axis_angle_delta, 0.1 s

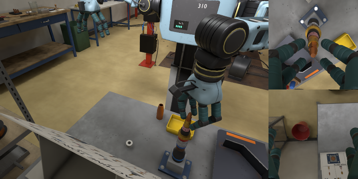R 365 -372 347, 0 0 -100, 0 100 0, 112, tips 19 -66 131, 19 66 131, -19 66 131, -19 -66 131. L 578 135 240, 0 0 -100, -64 -77 0, 23, tips 18 20 131, 19 -20 131, -19 -20 131, -19 20 131. Base. Camera 914 136 554, -71 -39 -59, -48 88 0

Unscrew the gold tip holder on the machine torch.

right position: 0.0 0.0 0.0; thumb: 0.0 0.0 0.0; index: 0.0 0.0 0.0; middle: 0.0 0.0 0.0; ring: 0.0 0.0 0.0
left position: 1.0 0.6 -0.1; rotation: 0.00 0.00 -1.00 39.5; thumb: 0.0 0.0 -0.1; index: 0.0 0.0 0.0; middle: 0.0 0.0 0.0; ring: 0.0 0.0 0.0
base: 0.0 0.0 0.0
